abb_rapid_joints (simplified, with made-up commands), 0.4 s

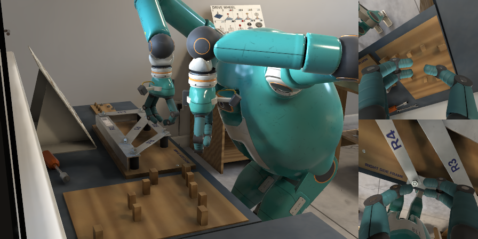R joints 157 36 -113 110 125 -57 153, 390 37 79, 0 0 -100, 39 -92 0, 19, tips 0 -18 129, 12 17 130, -12 18 130. L joints 145 108 -106 112 -72 93 91, 430 403 137, 0 -1 -100, 51 86 -1, 19, tips 0 19 129, 12 -18 131, -12 -17 130. Torso joints 355. Base. Camera 830 1262 504, -36 -88 -30, -93 37 1
T_ROB_R: MoveAbsJ [157.5,35.9,-112.5,109.9,124.8,-57.0,152.9], v10, fine, tool0;
T_ROB_R: g_MoveTo 18.7;
T_ROB_R: Set_thumb [0.0,-18.5,129.3];
T_ROB_R: Set_index [11.5,16.9,130.2];
T_ROB_R: Set_middle [-11.5,17.8,130.5];
T_ROB_L: MoveAbsJ [145.4,108.1,-106.1,112.2,-72.4,92.6,90.8], v10, fine, tool0;
T_ROB_L: g_MoveTo 19.3;
T_ROB_L: Set_thumb [0.0,18.9,129.5];
T_ROB_L: Set_index [11.5,-17.8,130.7];
T_ROB_L: Set_middle [-11.5,-17.2,130.5];
Set_torso [355.5];
Set_base [0.0,0.0,0.0];

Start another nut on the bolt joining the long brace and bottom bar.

T_ROB_R: MoveAbsJ [152.8,56.4,-111.2,122.2,115.2,-63.1,126.9], v300, fine, tool0;
T_ROB_R: g_MoveTo 18.8;
T_ROB_R: Set_thumb [0.0,-17.8,129.3];
T_ROB_R: Set_index [11.5,17.1,130.1];
T_ROB_R: Set_middle [-11.5,18.0,130.4];
T_ROB_L: MoveAbsJ [145.6,108.2,-106.0,112.2,-72.4,92.8,90.8], v10, fine, tool0;
T_ROB_L: g_MoveTo 19.2;
T_ROB_L: Set_thumb [0.0,19.2,129.3];
T_ROB_L: Set_index [11.5,-17.5,130.8];
T_ROB_L: Set_middle [-11.5,-17.9,130.6];
Set_base [0.0,0.1,0.0];
